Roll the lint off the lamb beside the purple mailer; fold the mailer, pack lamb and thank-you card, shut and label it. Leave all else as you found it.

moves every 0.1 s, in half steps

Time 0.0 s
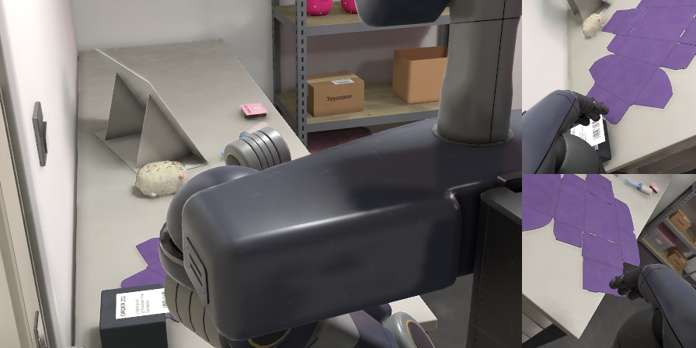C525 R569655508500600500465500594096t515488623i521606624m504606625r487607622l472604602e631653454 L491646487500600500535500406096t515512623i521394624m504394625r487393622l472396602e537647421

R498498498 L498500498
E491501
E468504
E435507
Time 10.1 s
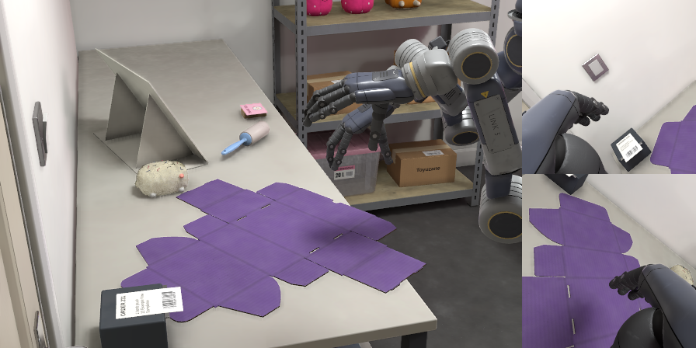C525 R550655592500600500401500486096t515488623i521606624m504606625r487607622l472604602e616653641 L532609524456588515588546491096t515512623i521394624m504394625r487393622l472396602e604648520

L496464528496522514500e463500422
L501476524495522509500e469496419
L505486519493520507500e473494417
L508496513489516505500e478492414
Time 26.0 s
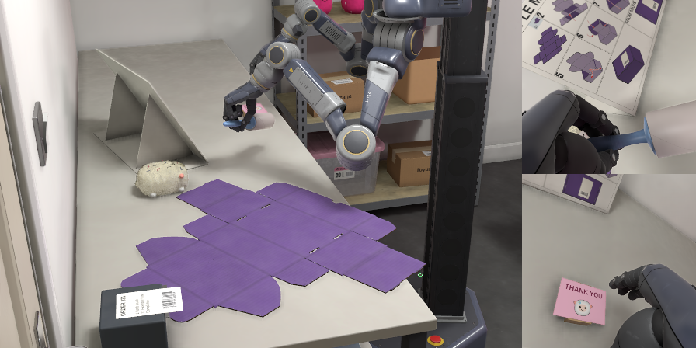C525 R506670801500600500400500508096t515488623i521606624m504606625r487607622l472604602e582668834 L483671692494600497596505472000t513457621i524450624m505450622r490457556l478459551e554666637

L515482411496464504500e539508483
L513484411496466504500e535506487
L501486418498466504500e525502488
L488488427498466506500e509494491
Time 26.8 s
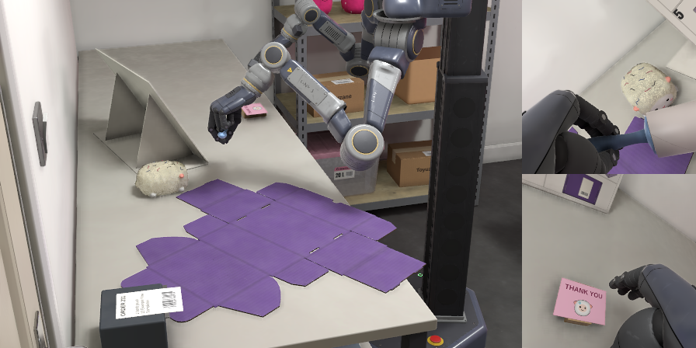C525 R506671801500600500400500508096t515488623i521606624m504606625r487607622l472604602e581668834 L472667658490599489595513528000t514457622i524450624m506450622r490457556l478459551e556664633

L433494459496466506500i493523487m498516489
L433494459496466506500t511467481e450470504
L433496459499464508500e450468506
L437496461499466508500
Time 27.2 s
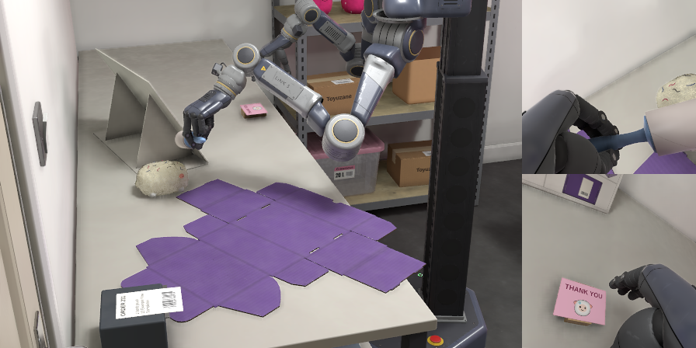C525 R506671801500600500400500508096t515488623i521606624m504606625r487607622l472604602e582668834 L457666649489598485583518552000t514457622i523449624m506451622r490457556l478459551e546658634

L462496477498480504500
hold
R504498500
hold
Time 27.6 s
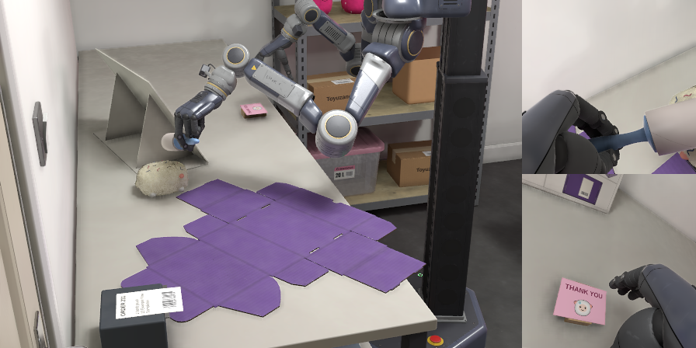C525 R506671801500600500400500508096t515488623i521606624m504606625r487607622l472604602e582668834 L454666647489598483580519557000t514457622i523449624m506451622r490457556l478459551e542656636

L502504500502502502500
L502528494512508505500
L503552490523512510500
L503558490523510510500
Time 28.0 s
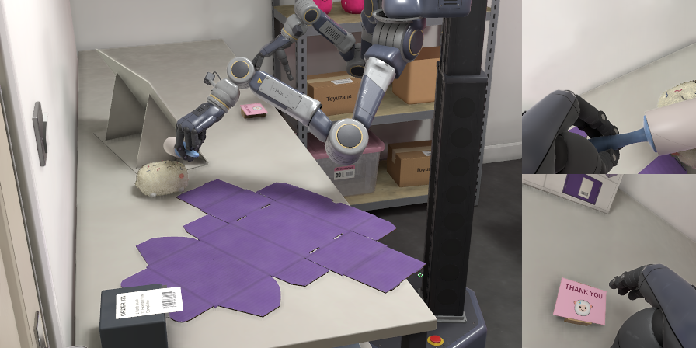C525 R506671801500600500400500508096t515488623i521606624m504606625r487607622l472604602e582668834 L453674646484599495583517554000t514457622i523449624m506451622r490457556l478459551e548662636

L500554494515506507500
L483536491506504504500
L467516487e484486495
L455502484
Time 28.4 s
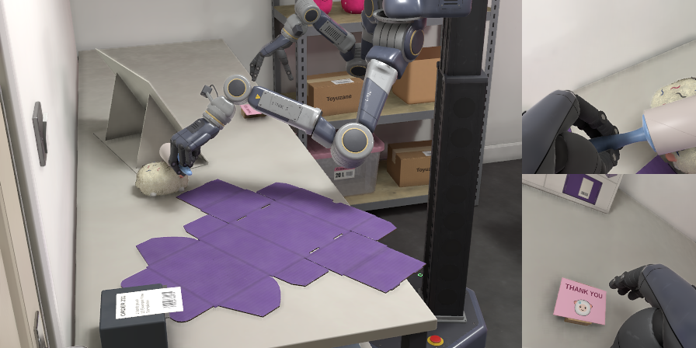C525 R506670801500600500400500508096t515488623i521606624m504606625r487607622l472604602e581668834 L449680644482598500584516552000t514457622i523449624m506451622r490457556l478459551e551664637

L448498482
L446498480
L446502480
L448508480t511467482i494524487m499516488
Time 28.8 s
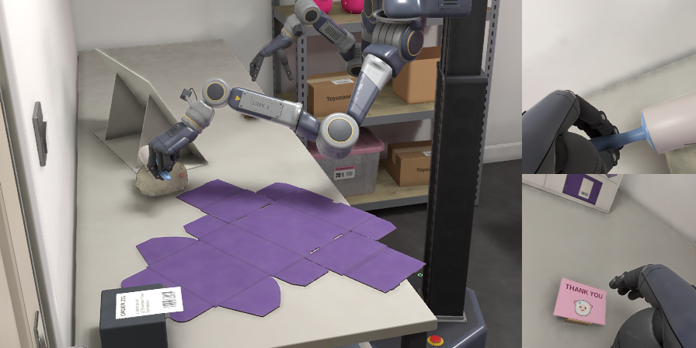C525 R506670800500600500400500508096t515488623i521606624m504606625r487607622l472604602e581668834 L436681639482598500584515552000t514457622i523449624m506451622r490457556l478459551e543658637

L454512482502500502500
L471518486512500505500
L491524493521500508500
L510526499525500510500t509467481i494526485m499513490
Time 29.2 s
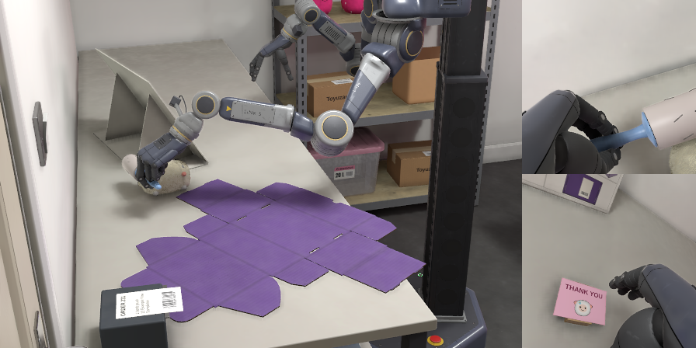C525 R506671800500600500400500508096t515488623i521606624m504606625r487607622l472604602e582668834 L430686637478597511583513554000t515457622i523448625m505453620r490457556l478459551e540657639

L522522502527500510500t508473486i494523488m499510493l500499500e534526495
L537508511519500509500t507479490i495520490m500508495
L549498516
L556494520m499507496
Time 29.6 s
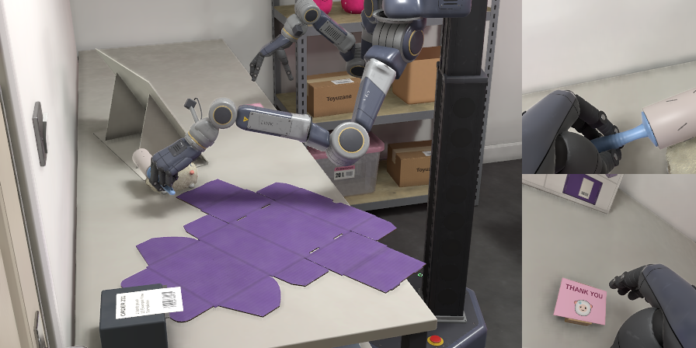C525 R506670800500600500400500508096t515488623i521606624m504606625r487607622l472604602e582668834 L437688640473594522583511555000t516458622i524449625m504454620r490457555l478458551e549664638

L558496521502500500500t507476489i494521489m500508495
L558500521t507472486i493523488m500509494
L558504521t506468483i493525486
L556506522t506466480i493526485e541526511
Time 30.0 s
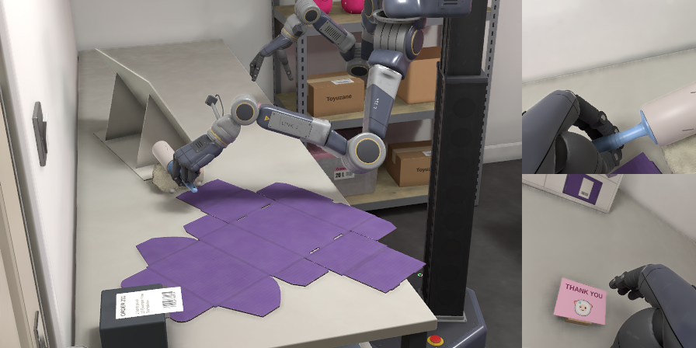C525 R506670800500600500400500508096t515488623i521606624m504606625r487607622l472604602e582668834 L449688644473594522582510556000t516458622i524449624m506454620r490457555l478458551e558671641

L552500520m499510493
L541474513t507466481m499511492
L529444510
L527420508
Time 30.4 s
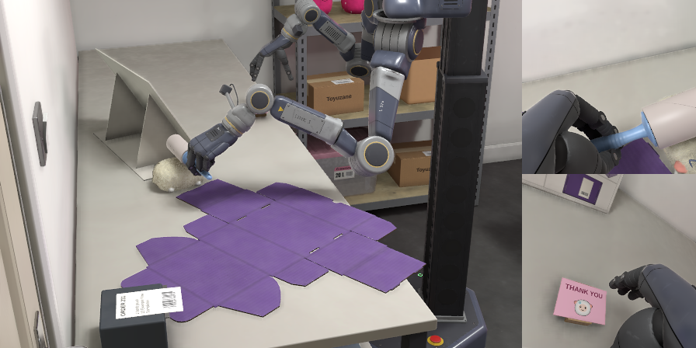C525 R506671801500600500400500508096t515488623i521606624m504606625r487607622l472604602e581668834 L458682648473594522582510556000t516458622i523449624m505454619r490457555l478458551e563674642

L529414512t506470484i494524487m499509494e480472474
L519442507t507467481i494526485m499510493
L508480501
Li493526485m499509494
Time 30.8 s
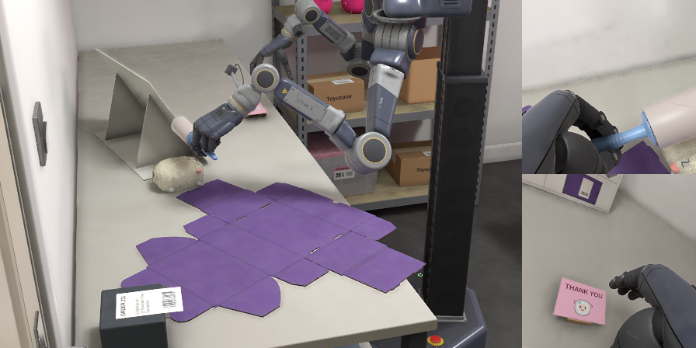C525 R506670801500600500400500508096t515488623i521606624m504606625r487607622l472604602e582668834 L462670649474594522583510555000t516458622i523449624m506454619r490457555l478458551e561670638

hold
L500498500500500500500
hold
L510518505502500504500
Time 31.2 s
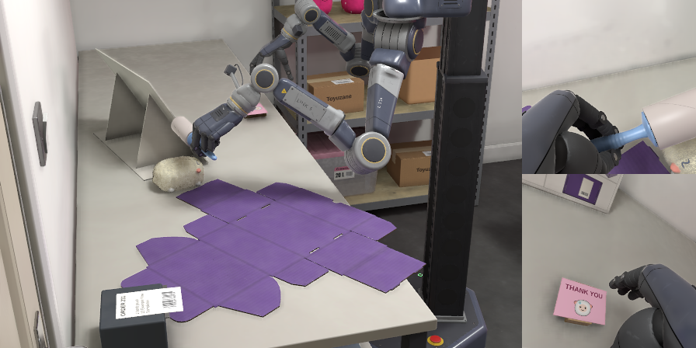C525 R506671800500600500400500508096t515488623i521606624m504606625r487607622l472604602e582668834 L462670649474594522583510555000t516458622i524449624m505454619r490457556l478458551e561670638

L525552514509502509500
L533572517513504511500
L529572516511504511500t506467482
L513560509507502509500
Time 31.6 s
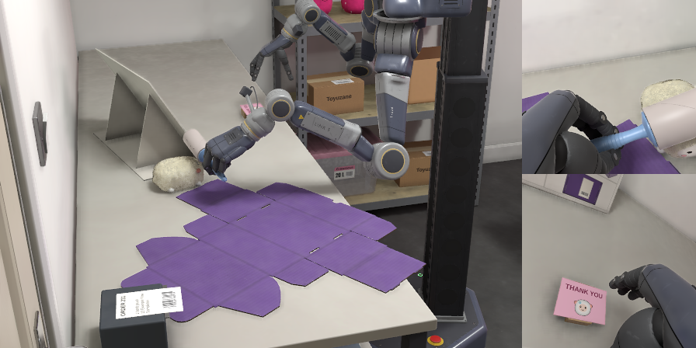C525 R506670800500600500400500508096t515488623i521606624m504606625r487607622l472604602e582668834 L467686653467590530583512554000t515458622i524449624m505454619r490457556l478458551e574681650

L490540497e513508513
L469520484t505469484i493525486m499508495
L454500476t505468483i493525485
L448494474t505467482i493526485m499509495
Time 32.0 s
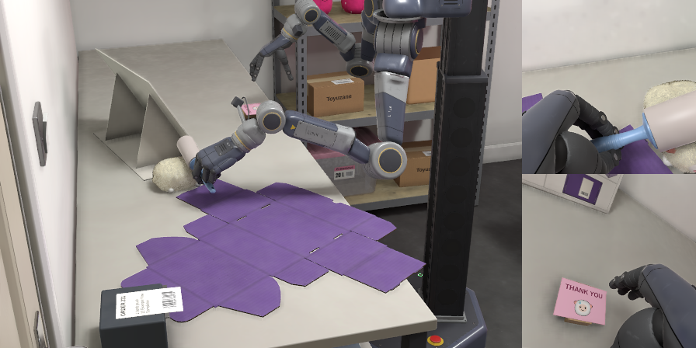C525 R506671801500600500400500508096t515488623i521606624m504606625r487607622l472604602e581668834 L461689650466589531583513554000t516458622i524450624m506454620r490457556l478458551e572680649

L448496474m499508495
L448498474
L448498474t505466481m499509494
L458482479m500511493
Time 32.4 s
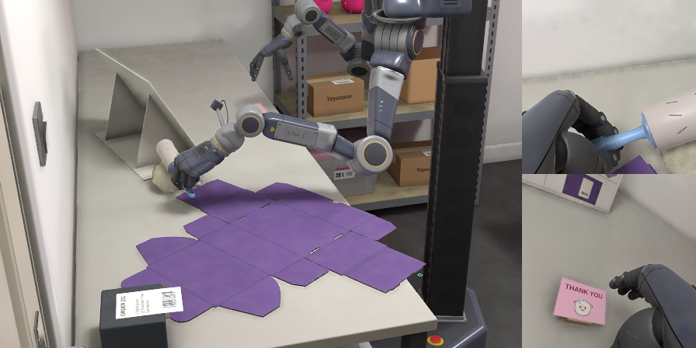C525 R506671801500600500400500508096t515488623i521606624m504606625r487607622l472604602e582668834 L447689643467589531583512554000t514458622i523450624m505454620r490457556l478458551e562674642

L473452486e466466471
L483422491m499509494
L492402495
L496418496
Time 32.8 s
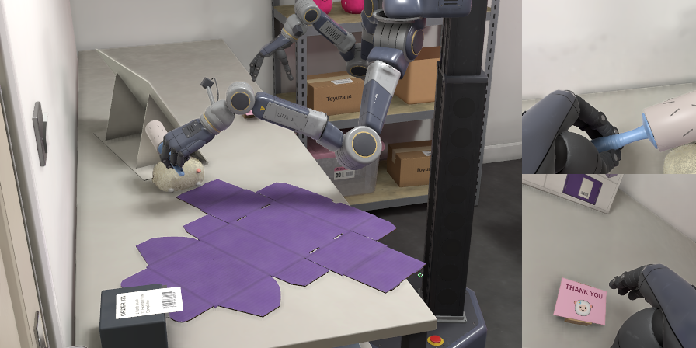C525 R506670800500600500400500508096t515488623i521606624m504606625r487607622l472604602e582668834 L444672641466589530583513554000t515458622i523450624m506454620r490457555l478458551e555666636

L498460500m499507495
hold
hold
L504498500t505467482i493527484m500509494
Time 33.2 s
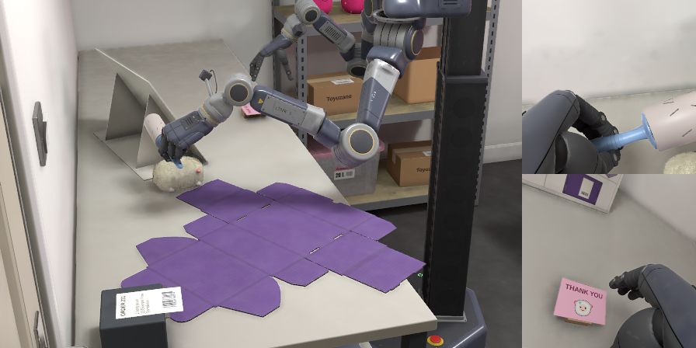C525 R506671800500600500400500508096t515488623i521606624m504606625r487607622l472604602e582668834 L443669641466589530583513554000t514458622i523450624m505454620r490457556l478458551e553664635

L526498504500506500500
L563498513496518496500e542516493
L590500519494526494500e558522491
L598500522496528494500e560524499
